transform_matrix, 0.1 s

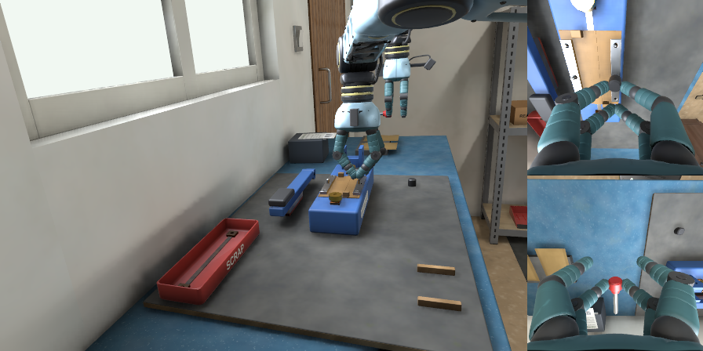R 483 -162 164, 0 0 -100, -24 97 0, 57, tips 19 -37 131, 19 37 131, -19 16 131, -19 -16 131. L 459 186 104, -2 10 -99, -97 -23 0, 10, tips 19 13 129, 19 -14 130, -19 -5 130, -19 5 130. Base. Camera 195 865 336, 56 -77 -30, -82 -56 -10
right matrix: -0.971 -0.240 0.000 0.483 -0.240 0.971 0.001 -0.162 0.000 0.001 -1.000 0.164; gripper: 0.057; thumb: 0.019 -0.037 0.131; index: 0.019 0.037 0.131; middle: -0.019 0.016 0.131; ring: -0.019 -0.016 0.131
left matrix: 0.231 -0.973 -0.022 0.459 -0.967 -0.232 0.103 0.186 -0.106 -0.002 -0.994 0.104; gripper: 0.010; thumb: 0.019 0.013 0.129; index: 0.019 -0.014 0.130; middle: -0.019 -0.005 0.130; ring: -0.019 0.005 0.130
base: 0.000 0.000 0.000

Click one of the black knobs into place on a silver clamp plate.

right matrix: -0.971 -0.240 0.000 0.483 -0.240 0.971 0.001 -0.162 0.000 0.001 -1.000 0.165; gripper: 0.058; middle: -0.019 -0.001 0.124; ring: -0.019 0.001 0.124
left matrix: 0.231 -0.973 -0.022 0.459 -0.967 -0.232 0.105 0.186 -0.107 -0.003 -0.994 0.104; gripper: 0.000; thumb: 0.018 -0.002 0.123; index: 0.019 0.012 0.116; middle: -0.019 0.018 0.115; ring: -0.019 -0.018 0.115
